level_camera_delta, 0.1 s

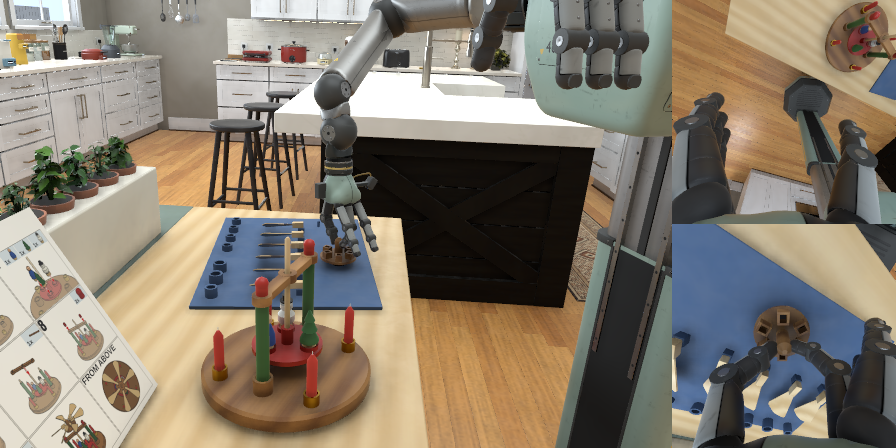R 21 426 1093, 4 100 -5, 60 -6 -80, 11, tips 0 -15 144, 23 91 138, 0 13 146, -23 90 139. L 154 14 438, 0 100 0, -27 0 96, 126, tips 0 76 145, 23 -74 147, 0 -74 147, -23 -74 147. Base. Camera 493, 1 34 94, 100 -3 0

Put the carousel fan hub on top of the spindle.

R500494500500500500489t500523488i500495503m500464478r500497502 L500500500500500500500 B500500500
